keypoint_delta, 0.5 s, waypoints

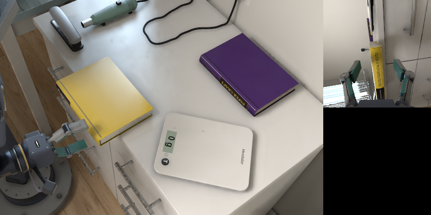R -151 798 452, 85 14 50, -14 99 -4, 80. Camera 817, 4 83 56, 100 -4 0

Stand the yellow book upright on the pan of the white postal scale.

R479520517474465519501467527
